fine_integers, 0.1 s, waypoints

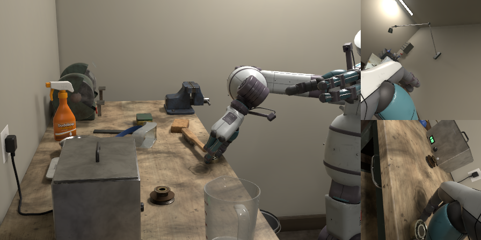R 731 -32 21, 28 -29 -92, 72 69 0, 23, tips 21 29 153, 22 90 155, 9 54 86. L 643 448 349, 98 12 -13, 8 -97 -23, 119, tips 21 14 152, 30 -130 154, 6 -130 154. Camera 1049 1324 549, -14 -95 -28, -99 14 1
73120,-3230,2051,10803,25314,-2193,2258,2118,2880,15279,2187,8992,15475,852,5363,8612,64261,44849,34918,-22006,1281,-19031,11900,2135,1352,15193,2995,-12959,15360,578,-13009,15449

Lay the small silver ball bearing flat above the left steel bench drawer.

73079,-3434,1860,10951,25379,-2224,800,2215,4237,14993,2385,7406,15181,852,5363,8212,64343,44778,34887,-22005,1273,-19029,11900,2133,1348,15195,2995,-12955,15362,578,-13005,15450
